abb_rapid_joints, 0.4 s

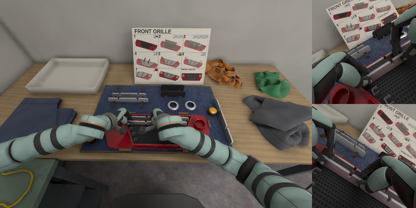R joints 41 20 -48 117 37 -106 107, 458 18 49, 11 30 -95, 99 -4 10, 1, tips 12 31 104, 17 45 105, 3 46 105. L joints 41 56 -51 128 41 -72 103, 461 112 48, 9 -37 -92, -99 4 -11, 1, tips 12 -31 105, 19 -44 106, 4 -45 104. Torso joints 205. Base. Head 0 41. Camera 166 1 540, 62 0 -78, 0 -100 0
T_ROB_R: MoveAbsJ [41.0,19.6,-48.1,117.1,37.0,-106.0,107.1], vmax, fine, tool0;
T_ROB_R: g_MoveTo 1.2;
T_ROB_R: Set_thumb [12.2,31.5,104.2];
T_ROB_R: Set_index [17.1,45.0,104.8];
T_ROB_R: Set_middle [3.1,45.5,105.4];
T_ROB_L: MoveAbsJ [41.5,56.1,-51.4,127.7,41.4,-72.1,103.1], vmax, fine, tool0;
T_ROB_L: g_MoveTo 1.2;
T_ROB_L: Set_thumb [12.5,-30.6,105.0];
T_ROB_L: Set_index [18.5,-43.9,106.0];
T_ROB_L: Set_middle [4.0,-44.8,104.4];
Set_torso [205.1];
Set_base [0.0,0.0,0.0];
Set_head [-0.1,41.4];

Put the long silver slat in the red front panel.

T_ROB_R: MoveAbsJ [40.7,19.8,-48.7,116.5,36.0,-104.5,106.9], vmax, fine, tool0;
T_ROB_R: g_MoveTo 0.0;
T_ROB_R: Set_thumb [14.5,45.2,98.8];
T_ROB_R: Set_index [16.7,38.0,102.4];
T_ROB_R: Set_middle [3.6,39.9,102.7];
T_ROB_L: MoveAbsJ [40.9,55.9,-51.6,127.0,40.4,-71.1,102.5], vmax, fine, tool0;
T_ROB_L: g_MoveTo 0.0;
T_ROB_L: Set_thumb [13.6,-47.4,98.7];
T_ROB_L: Set_index [17.1,-34.4,102.8];
T_ROB_L: Set_middle [3.2,-42.5,103.2];
